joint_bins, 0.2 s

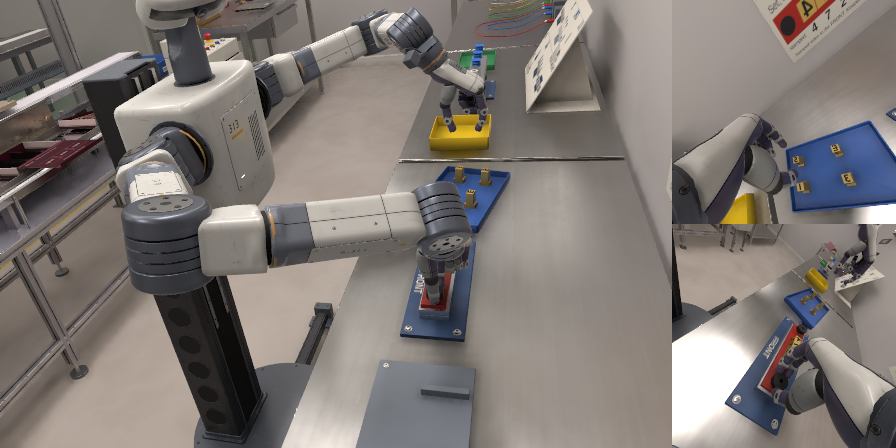R joints 106 55 -113 90 136 -66 -73, 523 -240 57, -2 0 -100, -8 100 0, 20, tips 15 29 124, 24 64 125, 6 64 124, -10 41 56, -22 41 51. L joints 101 51 -84 116 69 -84 66, 541 177 161, 0 0 -100, -100 1 0, 22, tips 15 -21 124, 15 -73 125, 6 -43 74, -10 -40 66, -21 -39 60. Torso joints 653. Base. Camera 639 -942 612, -30 81 -51, 95 27 -14

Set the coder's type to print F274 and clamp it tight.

149 142 106 158 99 176 210 13 128 128 128 128 128 128 128 128 128 128 128 128 128 128 128 128 128 128 128 128 128 128 58 128 128 128 128 128 128 128 128 128 128 128 128 128 128 128 128 128 128 128
